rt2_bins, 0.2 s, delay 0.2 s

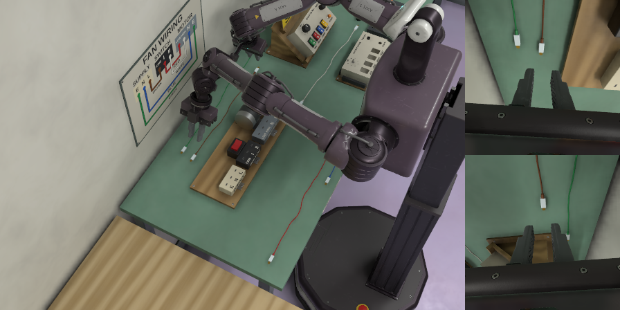R 614 -243 107, -1 -34 -94, 100 -2 0, 22. L 621 157 105, 1 34 -94, -100 3 0, 22. Base. Camera -54 1076 1667, 28 -48 -83, -88 -48 -2

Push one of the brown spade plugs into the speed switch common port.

0 129 128 113 128 128 128 204 129 128 113 128 128 128 205 128 128 128
